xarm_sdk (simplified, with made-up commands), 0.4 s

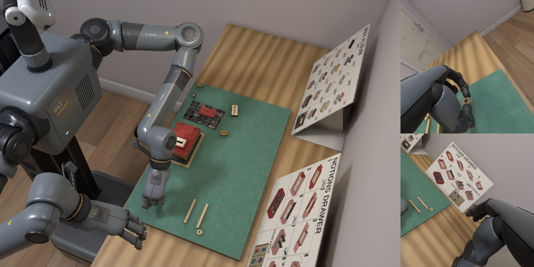R 439 -302 305, -1 1 -100, 97 25 0, 96, tips 17 -13 122, 29 106 123, 6 107 125, -18 107 121. L 411 -96 60, 1 0 -100, -18 98 0, 3, tips 17 -31 107, 25 -58 109, 6 -44 64, -13 -41 58. Base. Camera 760 -568 1205, -22 55 -81, 93 38 0
right.set_servo_cartesian([439.3, -302.2, 304.6, -179.8, -0.4, 104.7])
right.set_gripper_position(850)
right.move_thumb(16.9, -12.7, 121.9)
right.move_index(29.1, 106.0, 123.5)
right.move_middle(5.6, 107.0, 124.6)
right.move_ring(-18.0, 106.8, 121.1)
left.set_servo_cartesian([410.5, -96.1, 60.1, 179.9, 0.4, -169.4])
left.set_gripper_position(31)
left.move_thumb(17.1, -31.3, 106.8)
left.move_index(25.0, -58.5, 108.8)
left.move_middle(5.6, -44.0, 64.4)
left.move_ring(-13.4, -41.3, 57.9)
base.move(0.0, 0.0, 0.0)

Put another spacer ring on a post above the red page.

right.set_servo_cartesian([439.3, -301.5, 304.8, -179.7, -0.3, 104.7])
right.move_thumb(16.8, -12.7, 121.9)
left.set_servo_cartesian([419.3, -3.0, 75.6, 179.7, 0.2, -169.5])
left.set_gripper_position(0)
left.move_thumb(17.5, -34.6, 105.8)
left.move_index(25.0, -53.9, 106.6)
left.move_middle(5.6, -45.0, 63.6)
left.move_ring(-13.3, -41.3, 57.8)
